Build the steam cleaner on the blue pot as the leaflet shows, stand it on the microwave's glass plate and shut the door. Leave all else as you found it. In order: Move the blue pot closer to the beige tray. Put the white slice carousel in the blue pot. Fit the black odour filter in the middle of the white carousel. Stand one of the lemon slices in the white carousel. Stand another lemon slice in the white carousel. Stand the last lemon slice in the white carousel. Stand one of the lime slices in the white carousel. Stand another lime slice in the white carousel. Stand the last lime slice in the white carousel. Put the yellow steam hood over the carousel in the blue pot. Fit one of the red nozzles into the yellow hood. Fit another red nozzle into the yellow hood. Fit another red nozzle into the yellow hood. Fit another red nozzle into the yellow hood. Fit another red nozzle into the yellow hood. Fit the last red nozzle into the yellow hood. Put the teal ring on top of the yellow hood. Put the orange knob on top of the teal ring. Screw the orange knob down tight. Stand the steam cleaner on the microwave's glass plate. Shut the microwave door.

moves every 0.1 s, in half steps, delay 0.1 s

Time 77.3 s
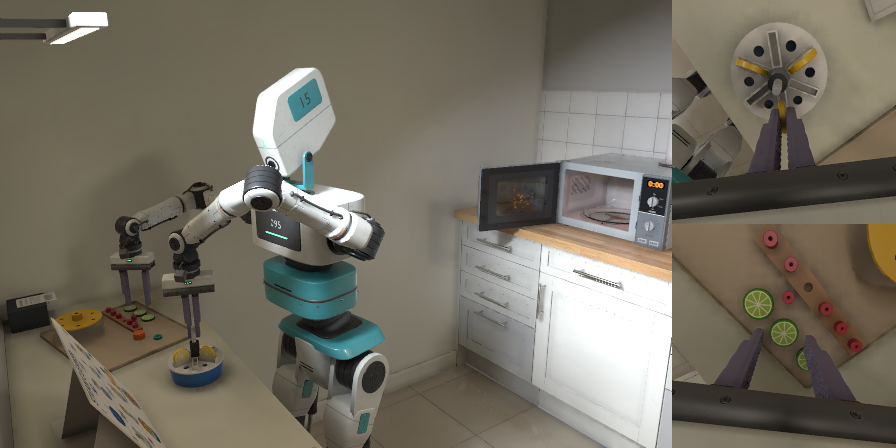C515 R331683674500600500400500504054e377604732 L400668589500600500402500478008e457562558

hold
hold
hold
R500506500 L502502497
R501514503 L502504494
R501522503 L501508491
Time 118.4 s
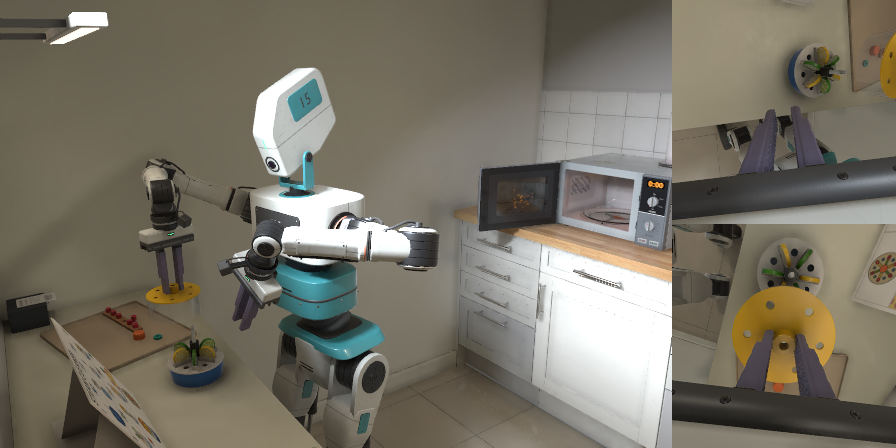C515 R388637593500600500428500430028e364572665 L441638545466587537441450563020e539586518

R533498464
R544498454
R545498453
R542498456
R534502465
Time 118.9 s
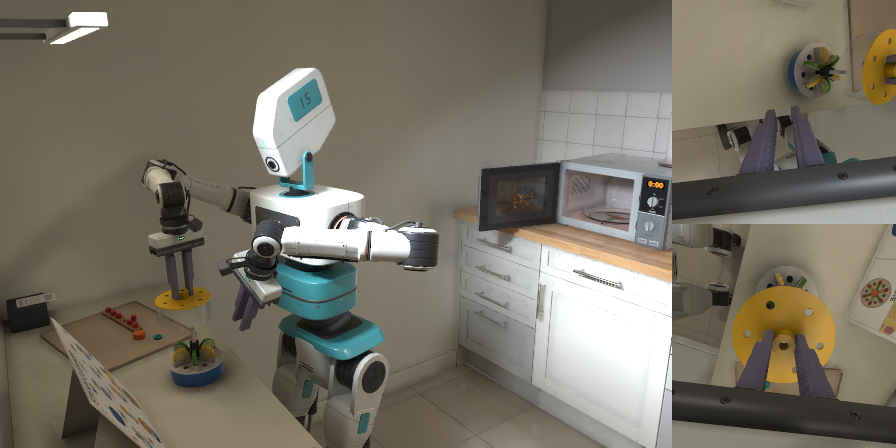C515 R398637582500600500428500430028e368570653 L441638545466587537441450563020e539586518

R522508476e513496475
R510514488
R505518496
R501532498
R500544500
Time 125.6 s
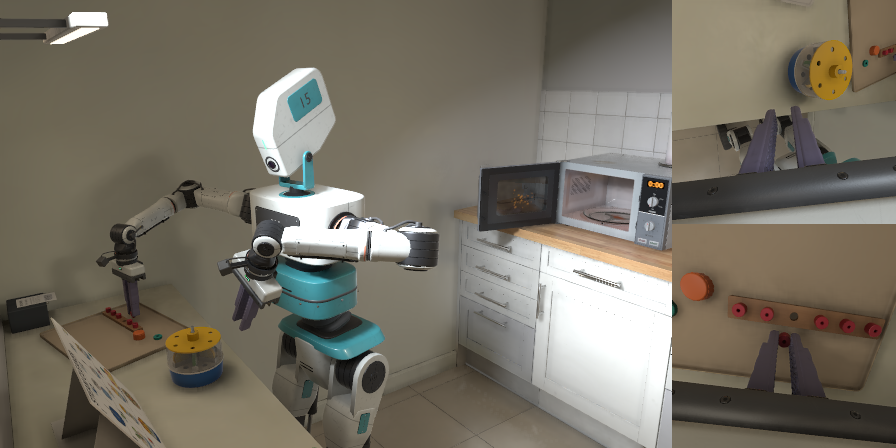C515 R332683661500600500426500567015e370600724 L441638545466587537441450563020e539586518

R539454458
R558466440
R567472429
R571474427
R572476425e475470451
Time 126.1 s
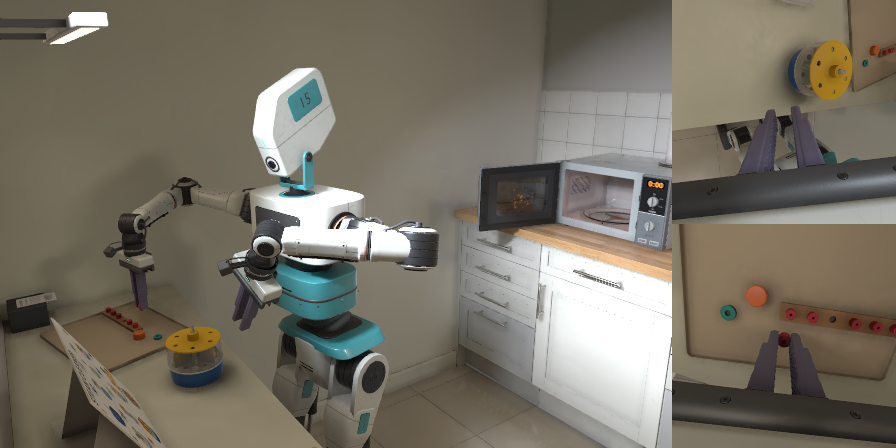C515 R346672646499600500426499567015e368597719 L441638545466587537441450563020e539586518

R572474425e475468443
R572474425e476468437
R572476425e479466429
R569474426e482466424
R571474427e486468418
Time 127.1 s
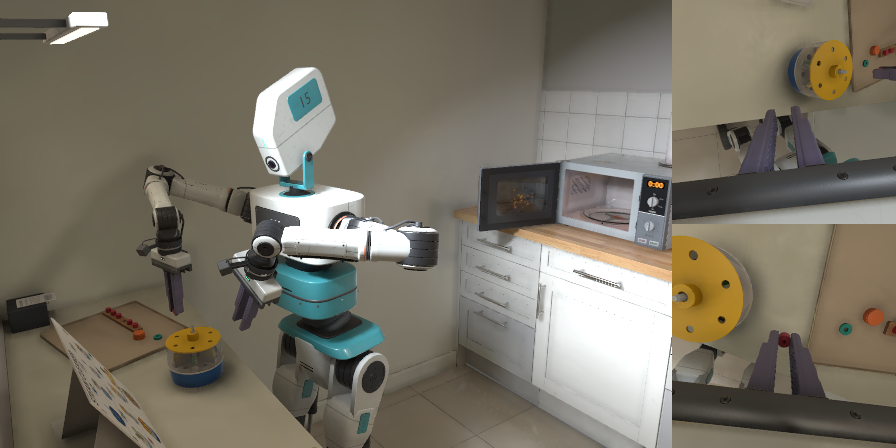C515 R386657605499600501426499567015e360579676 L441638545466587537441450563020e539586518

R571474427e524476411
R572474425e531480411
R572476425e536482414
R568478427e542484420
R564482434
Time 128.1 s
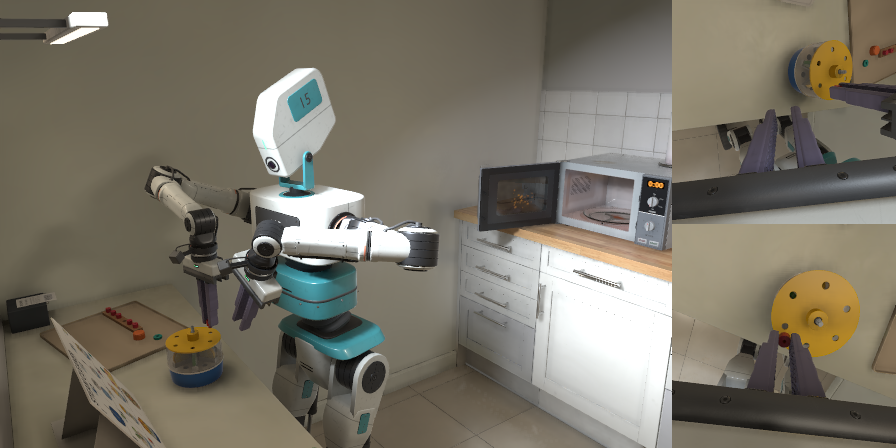C515 R416653575500600500426500567015e375573637 L441638545466587537441450563020e539586518

hold
hold
hold
R497510501
R496522500
R495528497
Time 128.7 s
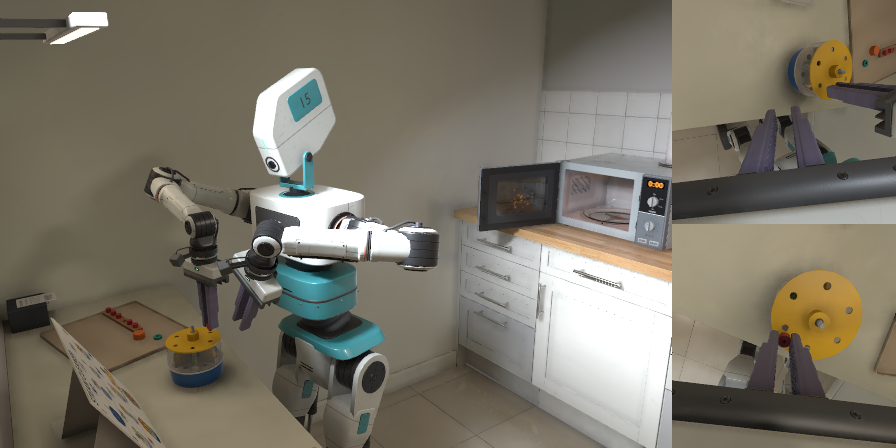C515 R415655575500600500426500567015e375574637 L441638545466587537441450563020e539586518

R495530497
R498528499
R500524500
R500520500
R499522502
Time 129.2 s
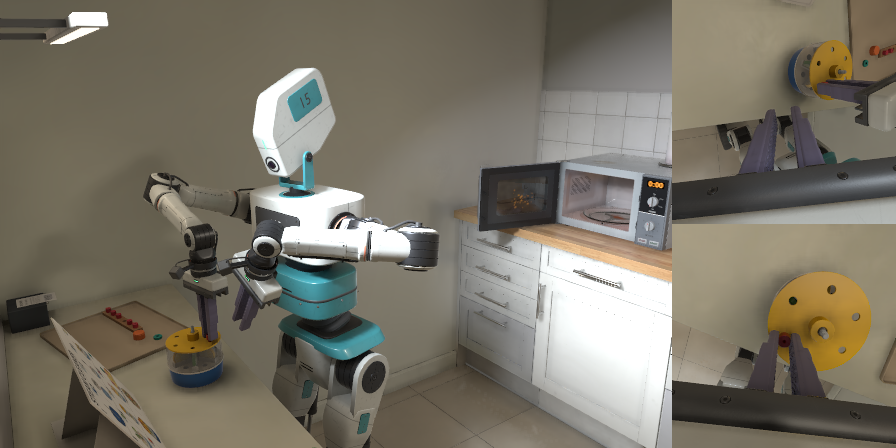C515 R415662574500600500426500567015e374577635 L441638545466587537441450563020e539586518

R499526502
R497528501
hold
hold
hold
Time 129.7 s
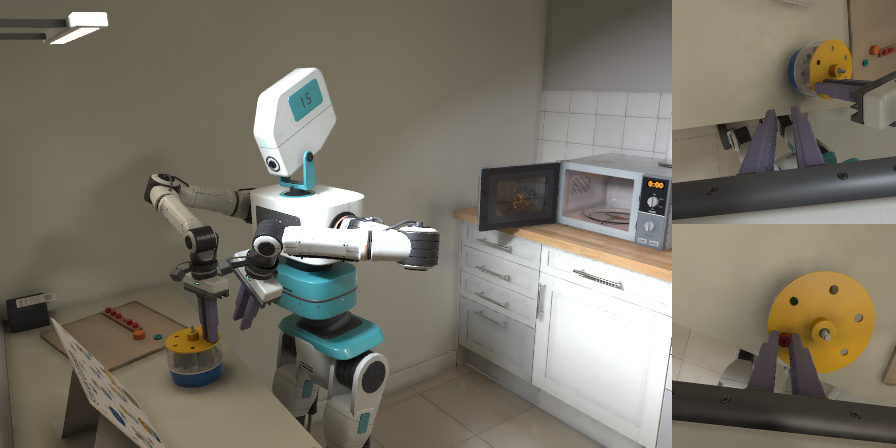C515 R415664574500600499426500567015e374578635 L441638545466587537441450563020e539586518

R499518502
R499512502
R499506502
R499500502501500498514
hold
hold
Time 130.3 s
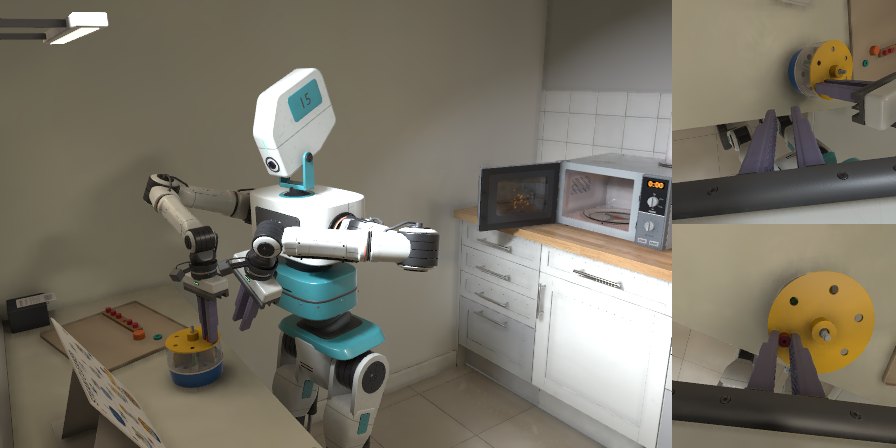C515 R415664574500600500426500567015e374578635 L441638545466587537441450563020e539586518

hold
hold
hold
R500496500
R500484500
R498468499
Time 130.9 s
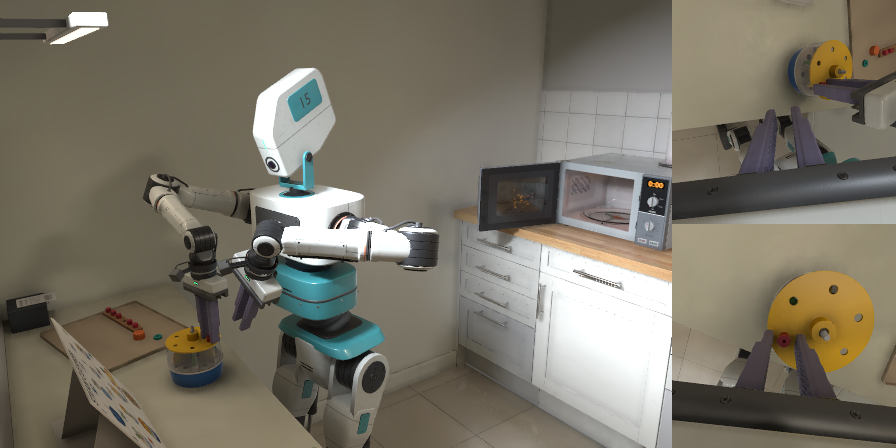C515 R415664575500600500426500567029e374578635 L441638545466587537441450563020e539586518

R495452504500498500500
R487446513500496500500
R468458532500492500500
R447476549500486500500
R432494561500482500500e463498576
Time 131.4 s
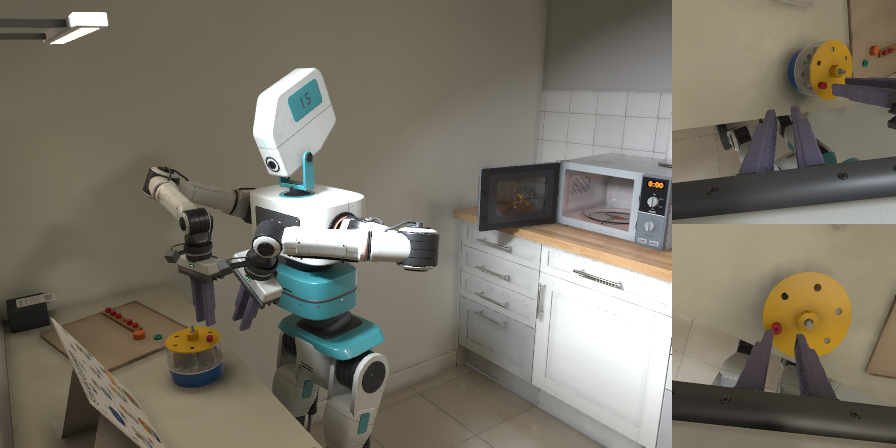C515 R411652578500600500424500564029e372573642 L441638545466586537441450563020e539586518

R425506568502480501500
R425516573502480501500
R424526570502480501500
R424530570502480501500
R426532571500482500500
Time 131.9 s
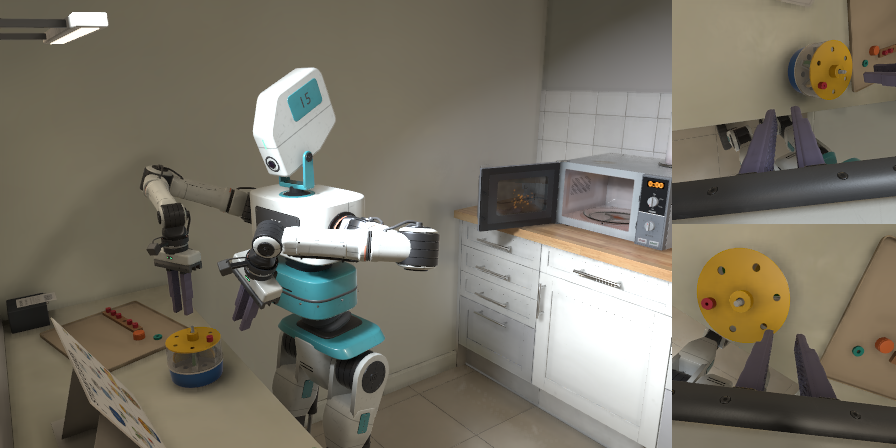C515 R390654596500600499413500549029e361577665 L441638545466586537441450563020e539586518

R427534570500482500500
R425534568502480501500e496528581
R425534568502480501500e501528579
R425532568502480501500e506528573
R427532570502480501500e510528570
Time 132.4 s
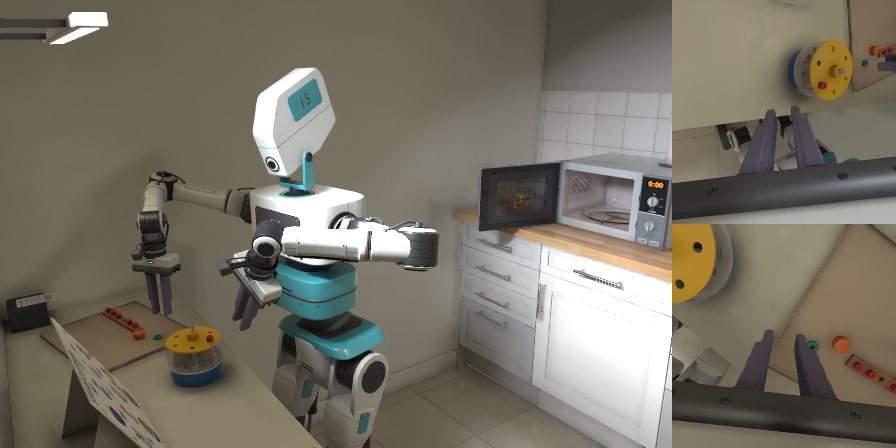C515 R370663616500600499405501532029e358587690 L441638545466586537441450563020e539586518

R425532568500480500500e513528568
R425534568500480500500e516526560
R425534568501480503500
R425532568501480503500
R430532564502482501500
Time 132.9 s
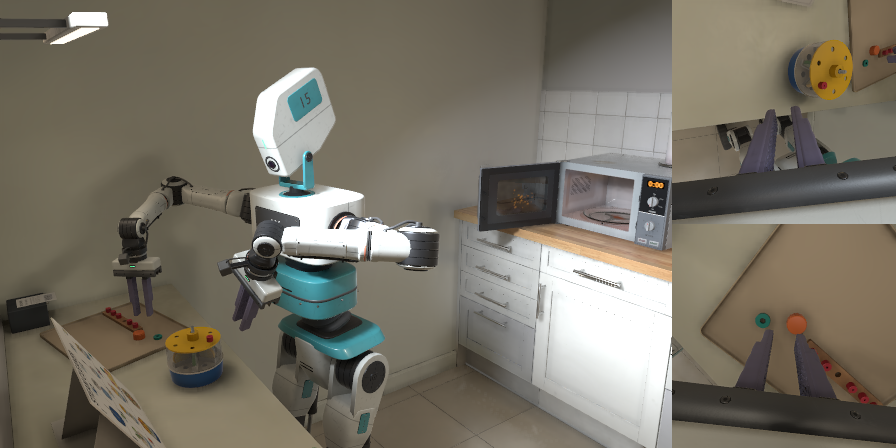C515 R349673635500600499401501513029e362594708 L441638545466586537441450563020e539586518

R453532544502488501500
R478530519
R494518506
R499504502
hold
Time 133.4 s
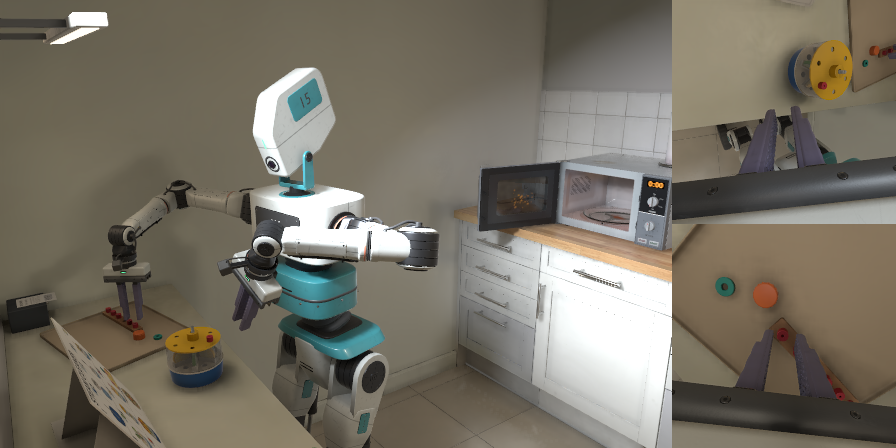C515 R338680645500600500400500504029e364598713 L441638545466587537441450563020e539586518

hold
R501508498500498500500
R504518498
R503524499
R503524499
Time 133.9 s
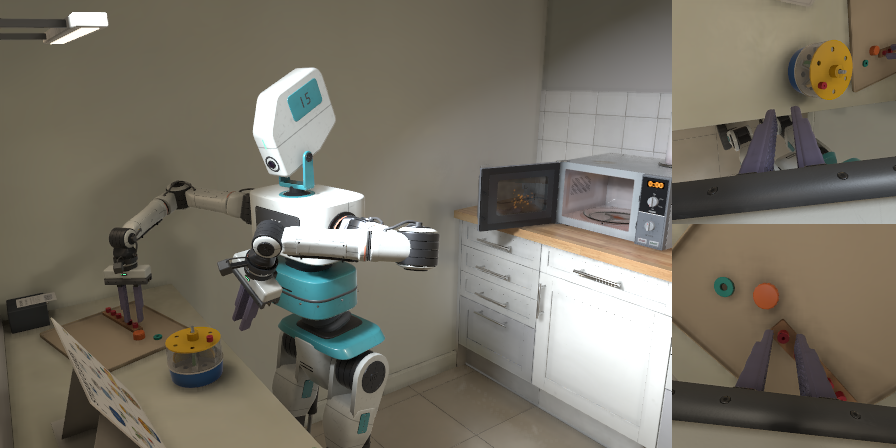C515 R338683645500600500400500503029e364598713 L441638545466587537441450563020e539586518

R500520500
R500514500
R500508500
hold
hold
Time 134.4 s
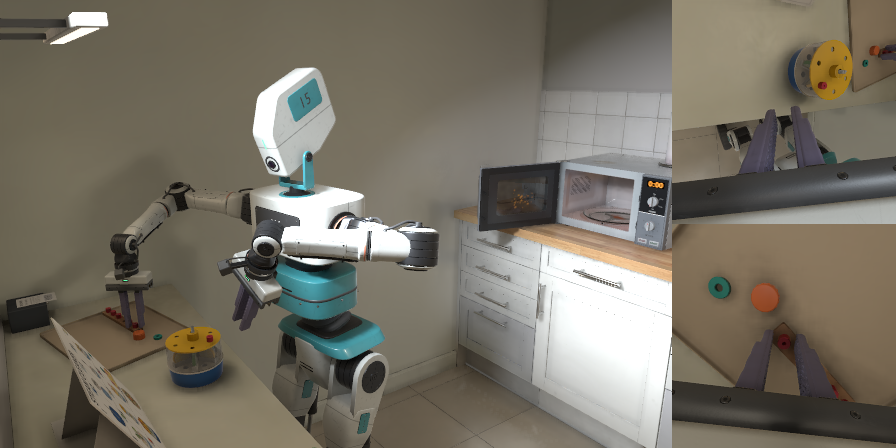C515 R338687645500600500400500503029e364600712 L441638545466587537441450563020e539586518

R500498500500500500471
hold
hold
hold
R500498500
R500486500
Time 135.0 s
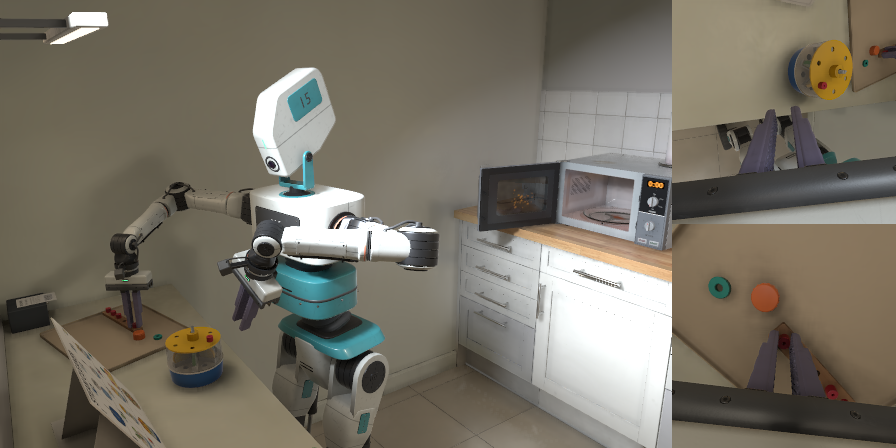C515 R338687645500600500400500503015e364600712 L441638545466587537441450563020e539586518

R502470497
R514456490
R528450478e499480494
R550456459e493476481
R570466443
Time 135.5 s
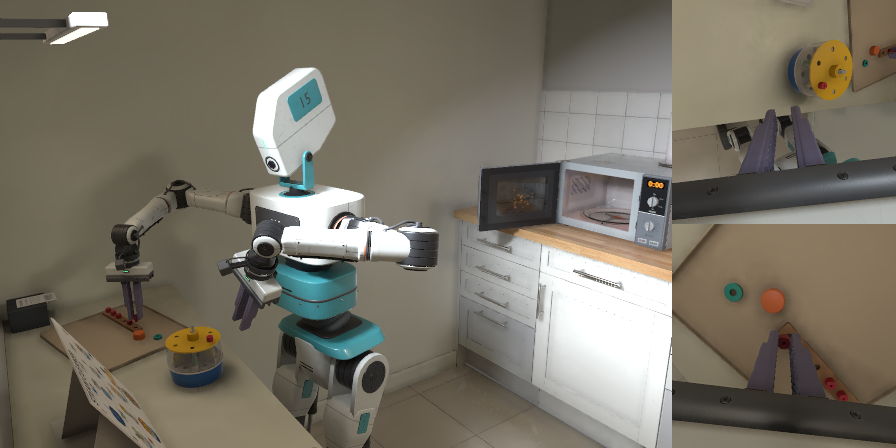C515 R341678642500600500400500503015e364597713 L441638545466587537441450563020e539586518

R578472438
R579472436
R577472435
R579472436
R579472436e488470433
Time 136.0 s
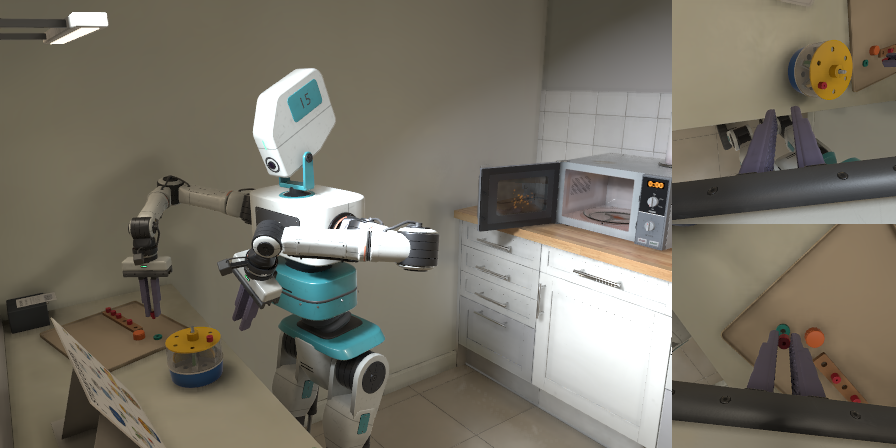C515 R362669625499600501400499503015e360591699 L441638545466587537441450563020e539587518

R579472436e493466426
R577472435e497468420
R577472435e502470418
R579472436
R579472436
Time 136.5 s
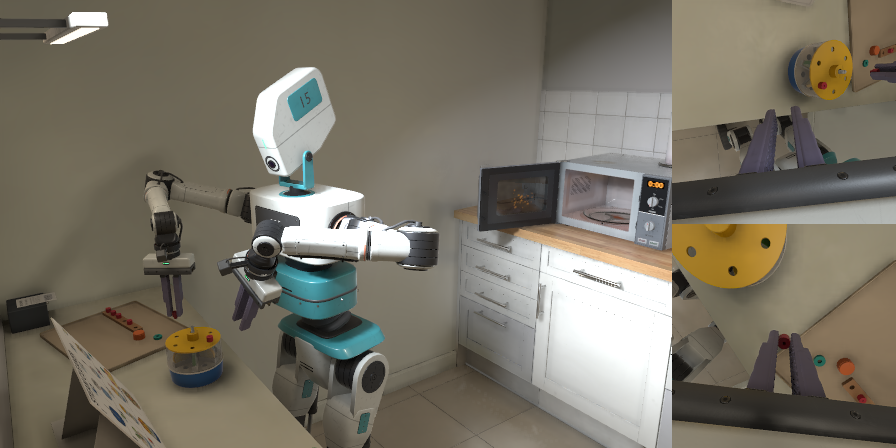C515 R384661608500600501400500503015e358582677 L441638545466587537441450563020e539586518

R577472435
R576472437
R575474439
R568480446e535478430
R542498468
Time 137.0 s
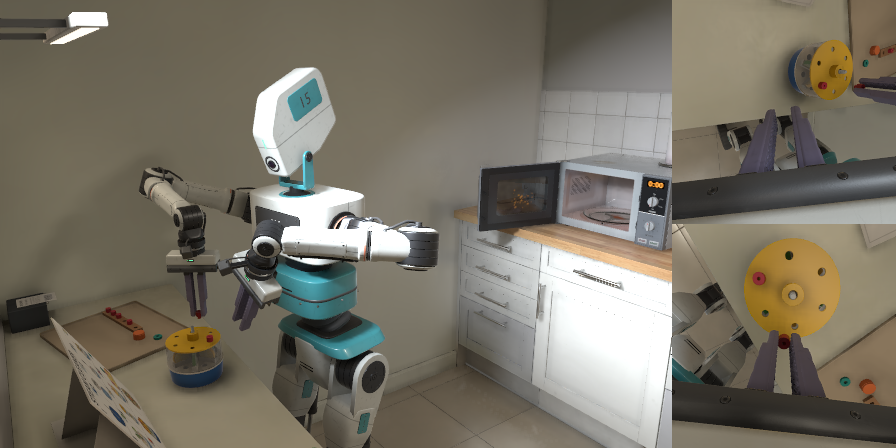C515 R406654590500600501400500503015e365576652 L441638545466587537441450563020e539586518

R515512488
R499512497
hold
hold
R500500500
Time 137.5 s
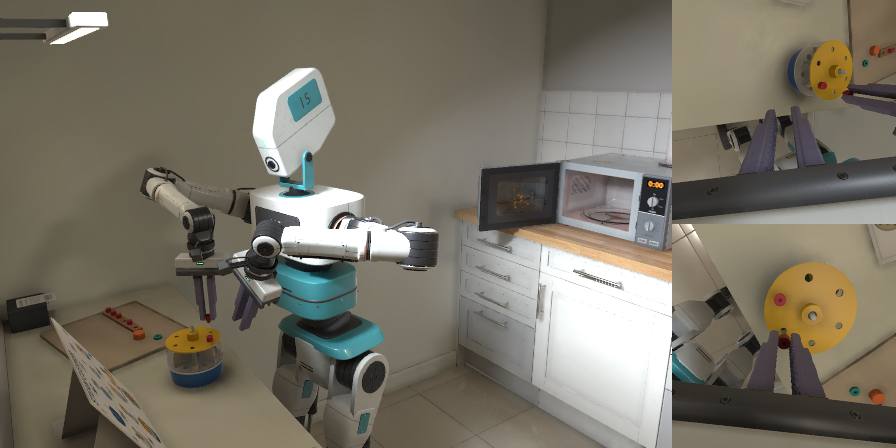C515 R411654586500600500400500503015e368575646 L441638545466587537441450563020e539586518

R500502500
R500512500
R500522500
R500528500
R502530501
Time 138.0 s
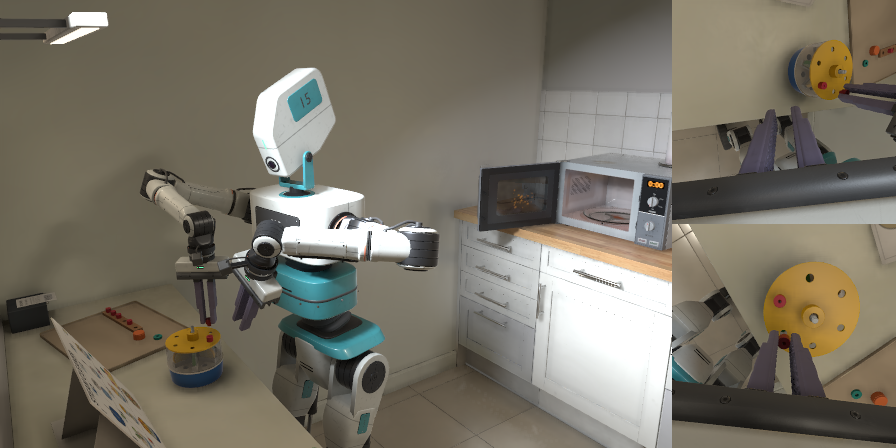C515 R411658586500600500400500503015e368576646 L441638545466587537441450563020e539586518

R502526501
R500522500
R500522500
R500524500
R500526500
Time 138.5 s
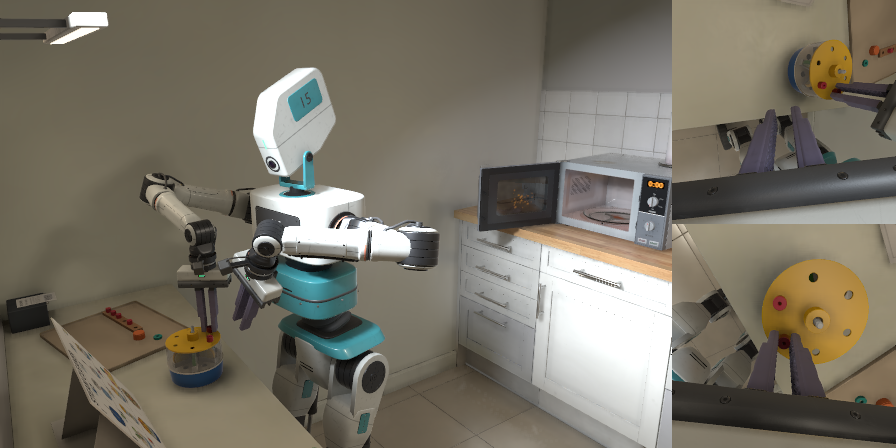C515 R412663586500600500400500503015e368579645 L441638545466587537441450563020e539586518

R500526500
R500524500
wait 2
R500518500
R500512500
R500506500
R500502500500500500513
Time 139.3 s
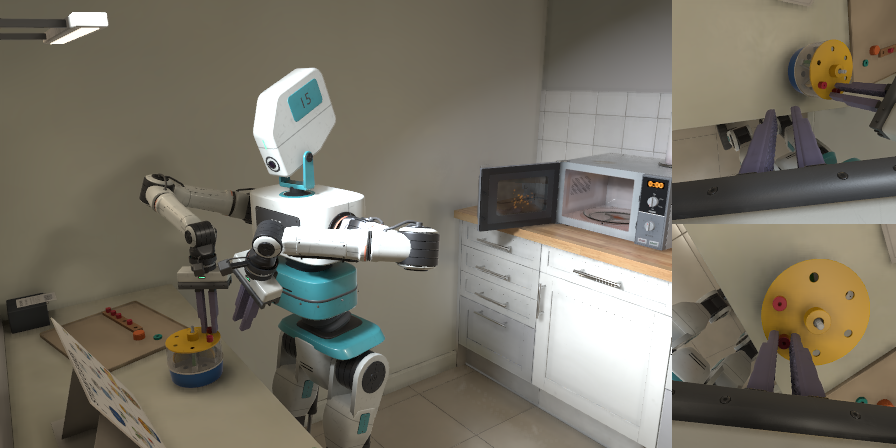C515 R412664586500600500400500503015e368580644 L441638545466587537441450563020e539586518

R500500500
hold
hold
R500496500
R500482500
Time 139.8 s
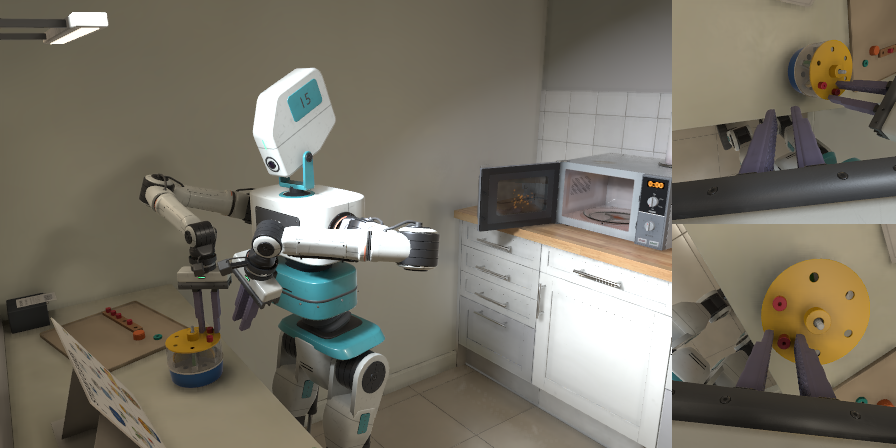C515 R412664586500600500400500503028e367580644 L441638545466587537441450563020e539586518

R496468502
R482464513500502500500
R466470528500504500500
R443488549500506500500
R424510563500508500500e469508589
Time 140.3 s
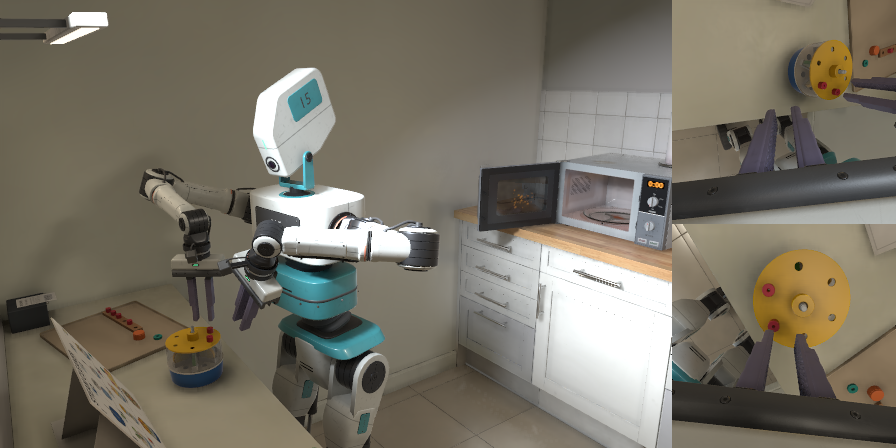C515 R406656590500600500400500505028e366577650 L441638545466586537441450563020e539586518

R416522568500508500500e472516596
R418524569500508500500e477524595
R418526569502508501500e484526595
R418526569502508501500e492526590
R419524567502506501500e498528589
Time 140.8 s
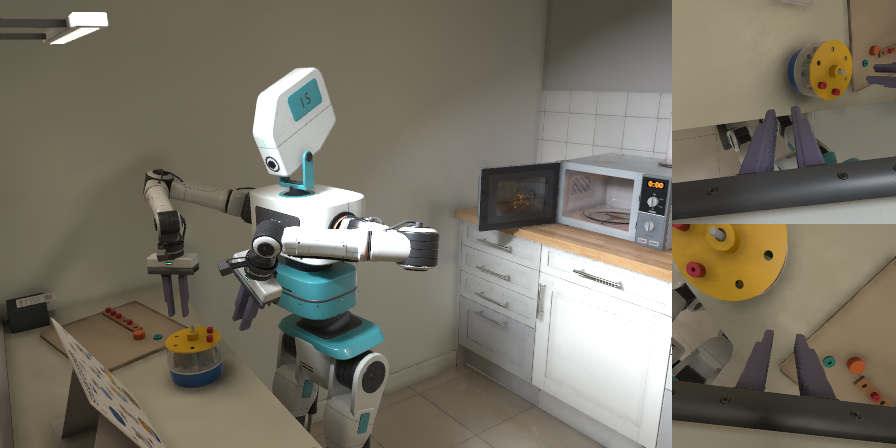C515 R383662609500600499401500513028e359582677 L441638545466586537441450563020e539586518

R416524568502506501500e504526586
R416526568502508501500
R419524567500508500500
R418526569500508500500
R416524568502508501500
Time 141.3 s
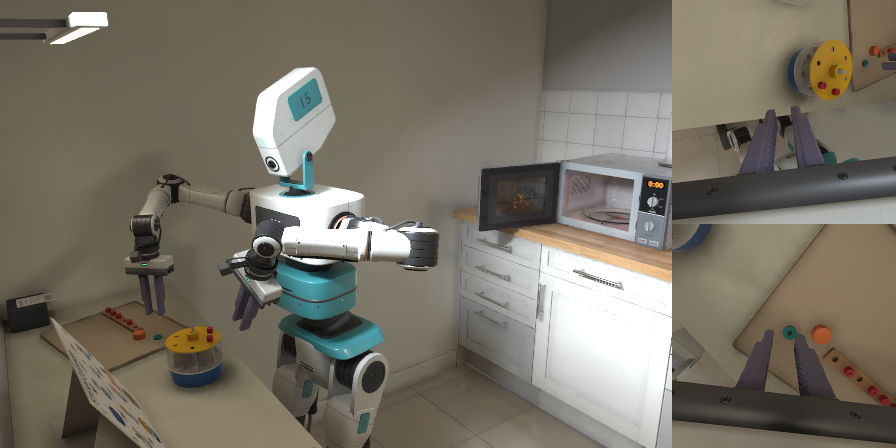C515 R360669628501600499402501520028e360590701 L441638545466586537441450563020e539586518

R416524568502508501500
R419526567502508501500
R419524567501508503500
R421524564501508503500e513510525
R447528542e507500512
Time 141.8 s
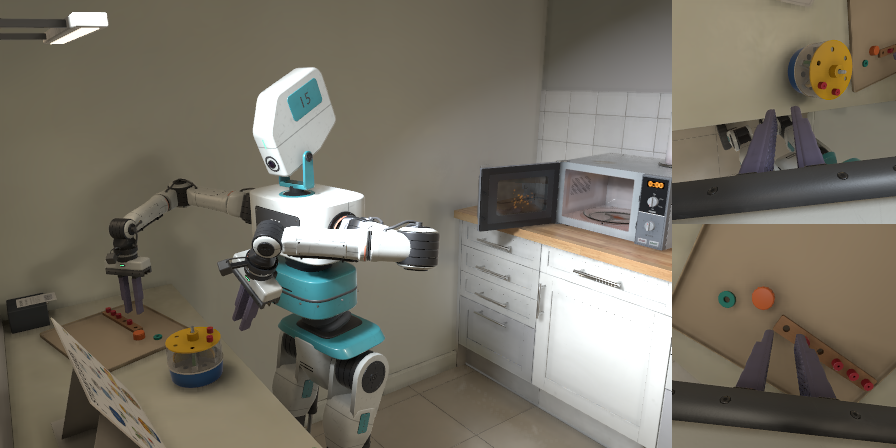C515 R337676647500600500404501528028e365597715 L441638545466586537441450563020e539586518

R475526520500502500500e500502500
R492516505
hold
hold
hold
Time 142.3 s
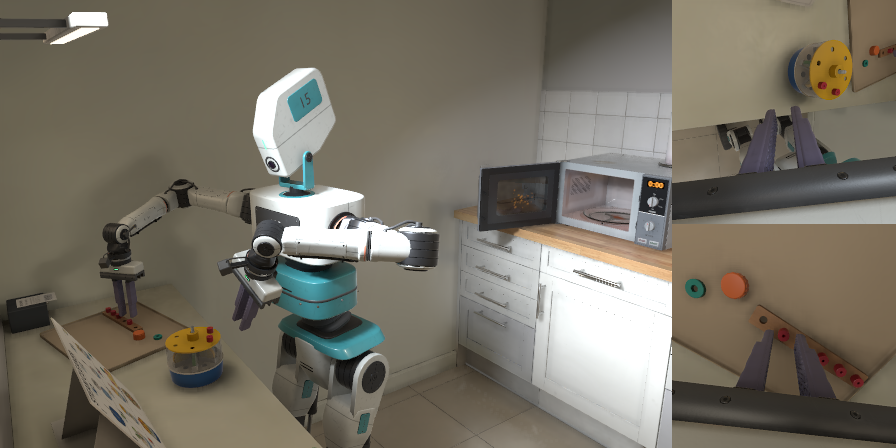C515 R332680651501600500404501529028e366598716 L441638545466587537441450563020e539586518

R500500500
hold
R500508500
R501516498
R501524498
R500526500
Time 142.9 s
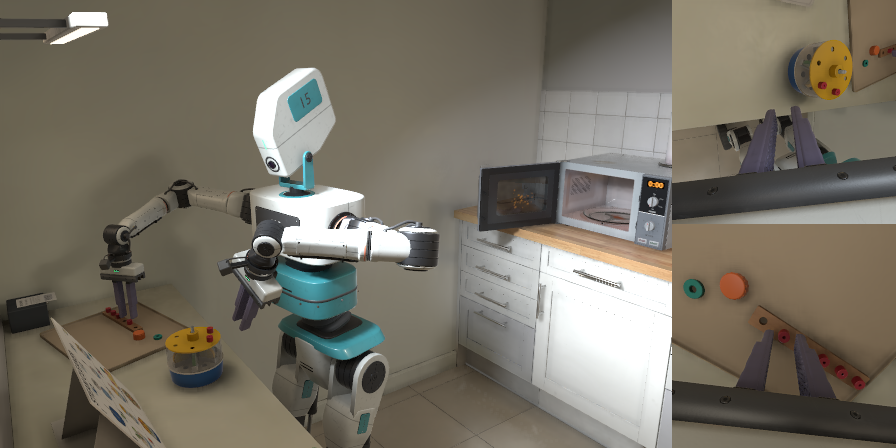C515 R332682651501600500404501529028e365598716 L441638545466587537441450563020e539586518

R500520500
R500514500
hold
hold
R500500500499500502471
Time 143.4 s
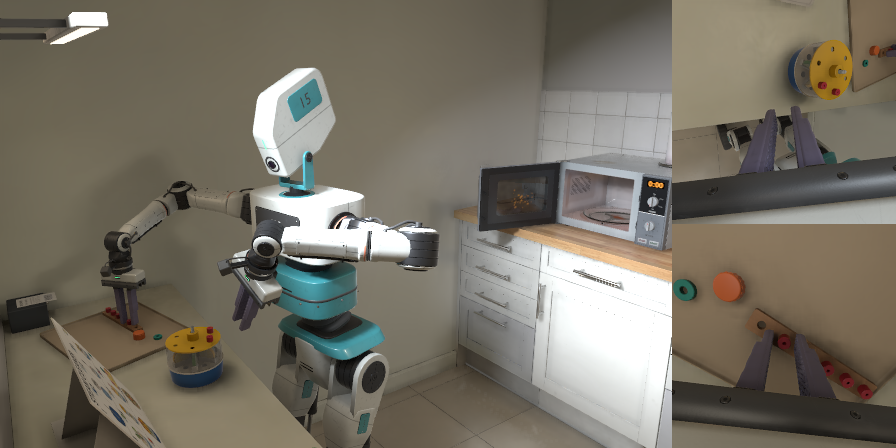C515 R332687651501600500404501529028e365599715 L441638545466587537441450563020e539586518

hold
hold
hold
hold
hold
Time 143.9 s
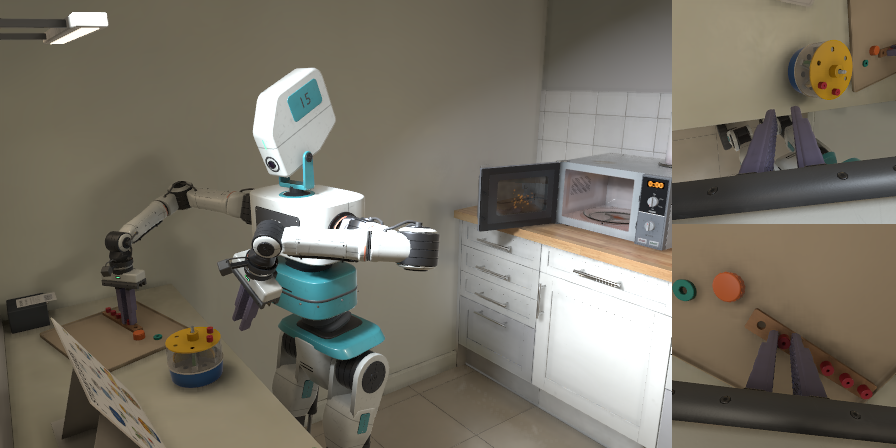C515 R332687651500600499404500529016e365599715 L441638545466587537441450563020e539586518

R500498500
R500484500
R503470495
R521462475
R539460454
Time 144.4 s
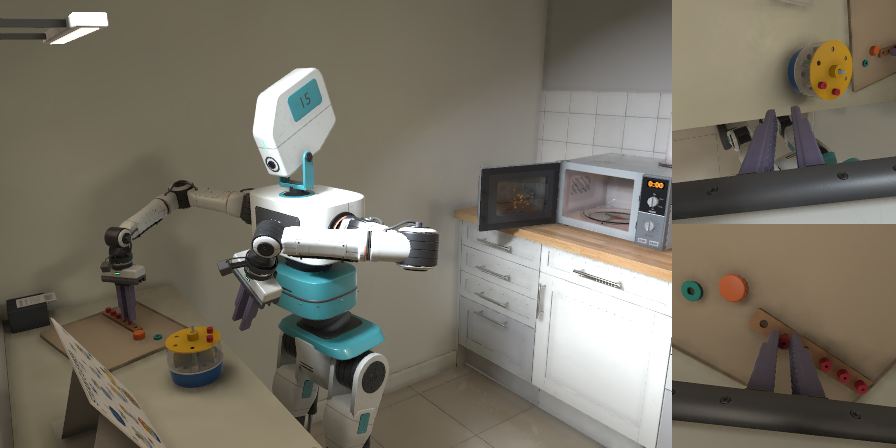C515 R333683650500600499404500529015e365599716 L441638545466587537441450563020e539586518

R553462436
R562466426501500498500
R566470423e479472444
R567472422
R566470423
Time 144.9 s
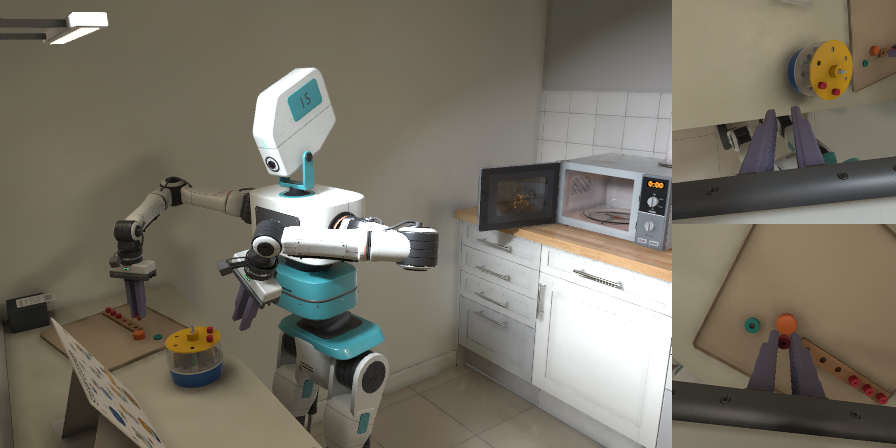C515 R349673631500600500404500529015e361593706 L441638545466587537441450563020e539586518

R566470423
R566470423
R567470422e494470420
R567470422
R564470422
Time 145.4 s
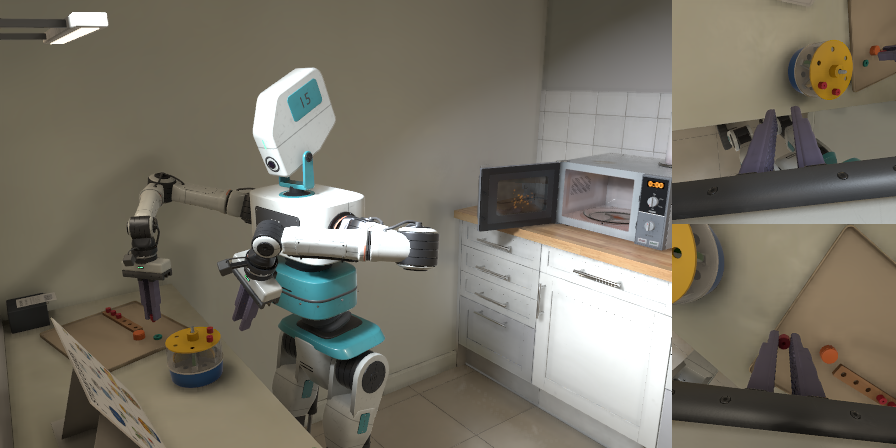C515 R367664609500600500404500529015e358586685 L441638545466587537441450563020e539586518

R564470422
R564470422
R564470422
R566470423e529474414
R566470423
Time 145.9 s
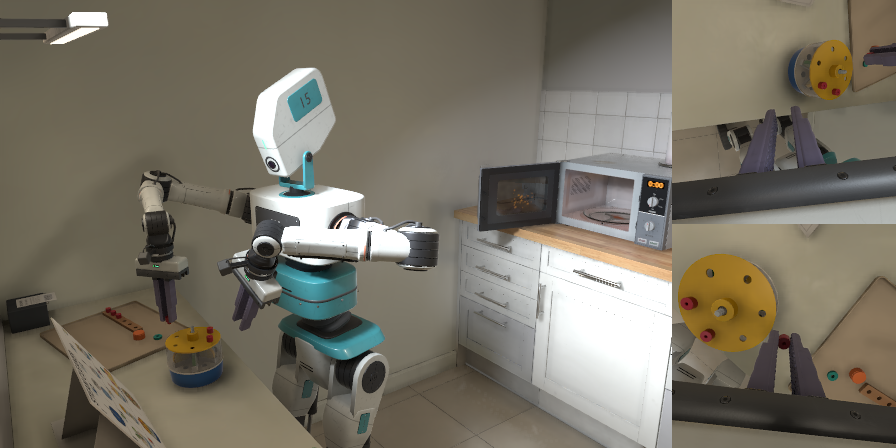C515 R386656588500600500404500529015e361580661 L441638545466587537441450563020e539586518

R564470422
R563474424
R559480431
R542498449
R526518471
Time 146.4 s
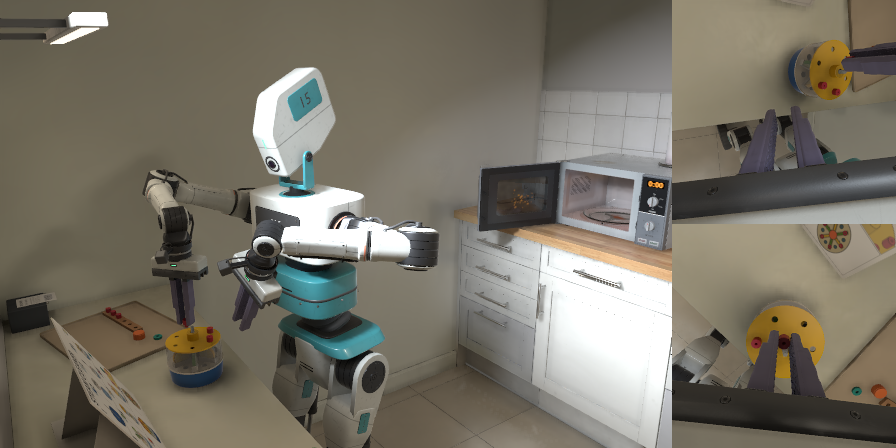C515 R403649568500600500404500529015e373576638 L441638545466587537441450563020e539586518

R509528489
R502524497
R500514500
hold
hold
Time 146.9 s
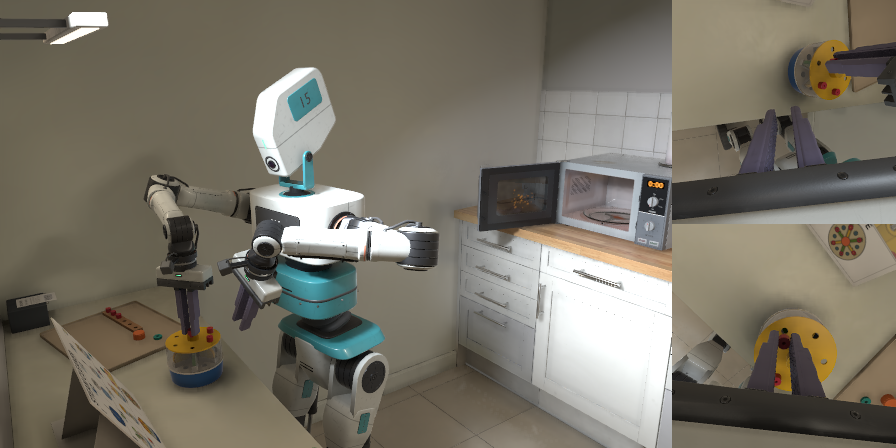C515 R405654565500600500404500529015e375578634 L441638545466587537441450563020e539586518

hold
R498510499
R498522499
R498528499
R497530501
R499528502
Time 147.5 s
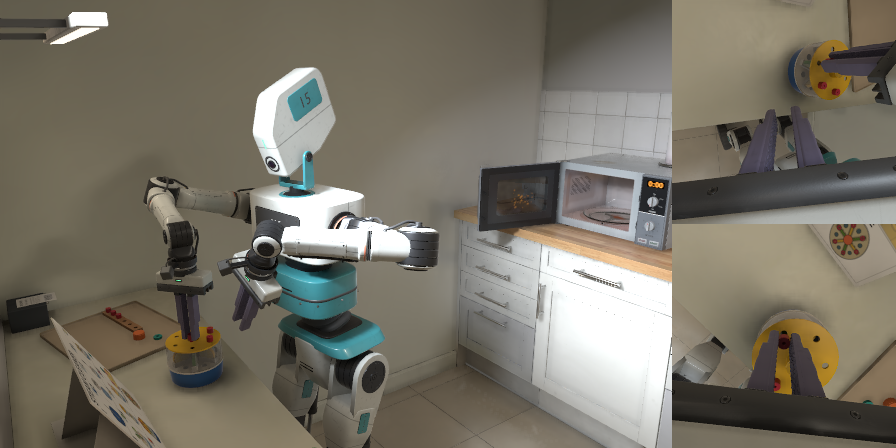C515 R405658565500600500404500529015e374580633 L441638545466587537441450563020e539586518

R500524500
R500520500
R500522500
R498526499
R497528501
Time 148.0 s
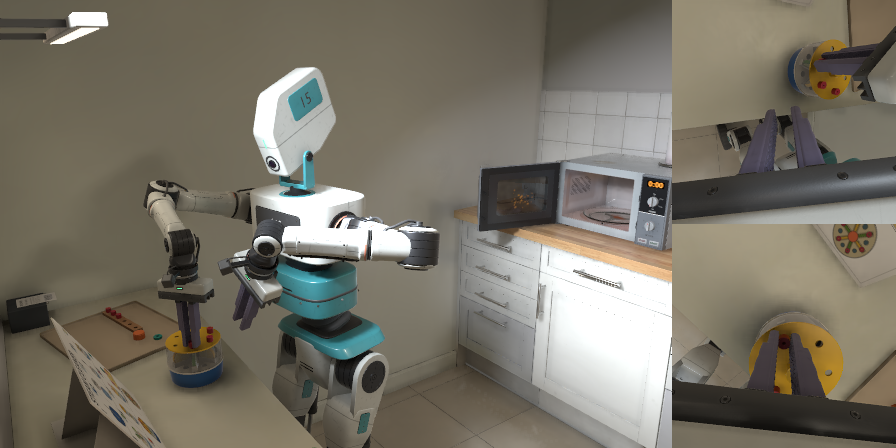C515 R405663565500600499404500529015e374583633 L441638545466587537441450563020e539586518

R497528501
hold
hold
R497516501
R497510501
R497504501
